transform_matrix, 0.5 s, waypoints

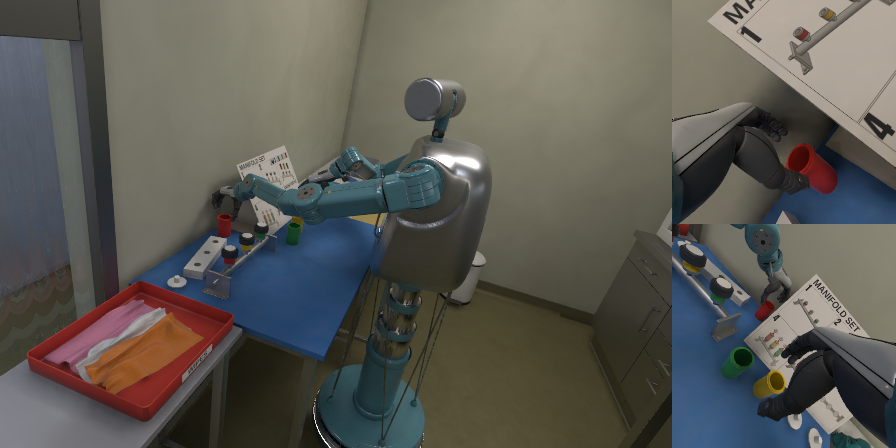R 433 -114 168, 5 1 -100, 98 17 5, 75, tips 15 2 124, 21 92 125, 4 92 125. L 709 51 99, 26 -8 -96, -92 28 -27, 68, tips 15 -5 125, 21 -88 126, 4 -88 126. Base. Camera 3 1214 724, 22 -88 -41, -93 -31 17
right matrix: -0.172 0.984 0.053 0.433 0.985 0.172 0.008 -0.114 -0.001 0.054 -0.999 0.168; gripper: 0.075; thumb: 0.015 0.002 0.124; index: 0.021 0.092 0.125; middle: 0.004 0.092 0.125
left matrix: -0.290 -0.921 0.261 0.709 -0.957 0.278 -0.081 0.051 0.002 -0.274 -0.962 0.099; gripper: 0.068; thumb: 0.015 -0.005 0.125; index: 0.021 -0.088 0.126; middle: 0.004 -0.088 0.126
base: 0.000 0.000 0.000

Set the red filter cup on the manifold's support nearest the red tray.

left matrix: -0.290 -0.921 0.261 0.709 -0.957 0.278 -0.081 0.049 0.002 -0.273 -0.962 0.055; index: 0.021 -0.089 0.126
